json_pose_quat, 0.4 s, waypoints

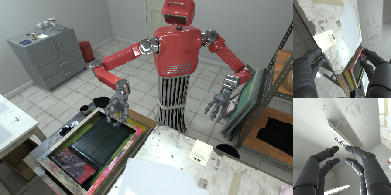R 628 -499 402, 97 -24 6, 20 60 -78, 15, tips 18 -16 147, 18 16 147, -18 15 147, -18 -15 146. L 569 33 204, 49 -64 -59, 15 -61 78, 105, tips 18 60 147, 18 -61 147, -18 -61 147, -18 61 147. Camera 1097 -434 946, -72 12 -68, 21 98 -5
{"right": {"position": [0.628, -0.499, 0.402], "rotation": [0.613, -0.217, 0.650, -0.393], "gripper": 0.015, "thumb": [0.018, -0.016, 0.147], "index": [0.018, 0.016, 0.147], "middle": [-0.018, 0.015, 0.147], "ring": [-0.018, -0.015, 0.146]}, "left": {"position": [0.569, 0.033, 0.204], "rotation": [0.406, 0.875, 0.179, 0.197], "gripper": 0.105, "thumb": [0.018, 0.060, 0.147], "index": [0.018, -0.061, 0.147], "middle": [-0.018, -0.061, 0.147], "ring": [-0.018, 0.061, 0.147]}}

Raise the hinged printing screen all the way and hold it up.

{"right": {"position": [0.588, -0.466, 0.270], "rotation": [0.465, -0.241, 0.762, -0.381], "ring": [-0.018, -0.015, 0.147]}, "left": {"position": [0.592, 0.024, 0.129], "rotation": [0.343, 0.875, 0.308, 0.150]}}
